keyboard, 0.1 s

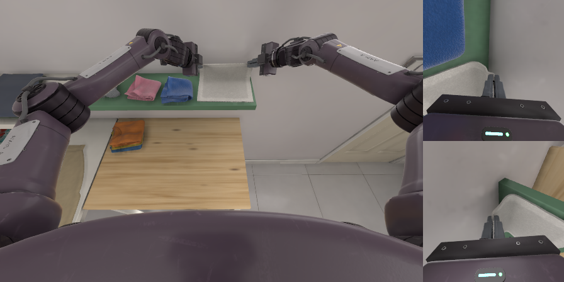R 172 405 647, -54 57 62, 0 74 -68, 3. L -52 406 644, 32 64 70, 1 -74 67, 3. Base. Head 0 58. Camera 843, 0 85 52, 100 0 0

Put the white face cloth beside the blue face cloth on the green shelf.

R> s7 z2 L> a1 r1 s6 x3
